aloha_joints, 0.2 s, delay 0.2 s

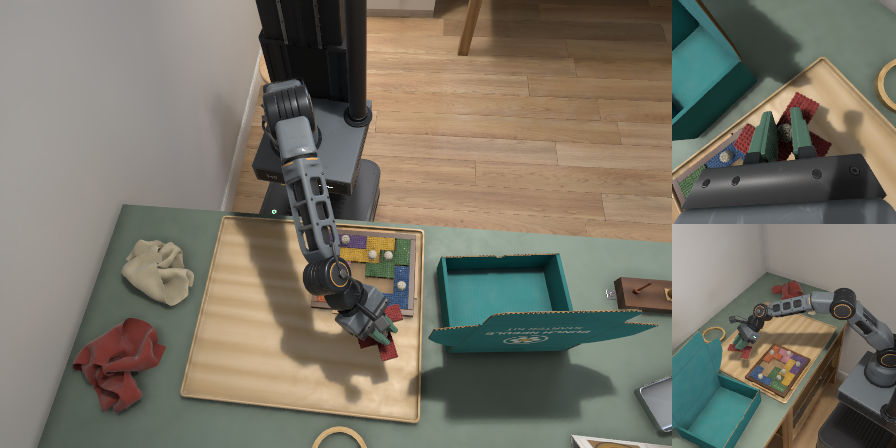R joints -26 39 73 -132 -40 -72, 608 370 133, 28 67 -69, 93 -38 1, 19. Torso joints 373. Base. Camera 806 371 1066, -41 -15 -90, -23 97 -6
[-0.458, 0.689, 1.271, -2.301, -0.697, -1.258, 0.20, 0.373, 0.000, 0.000, 0.000]

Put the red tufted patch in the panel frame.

[-0.417, 0.659, 1.309, -2.236, -0.946, -1.549, 0.00, 0.373, 0.000, 0.000, 0.000]
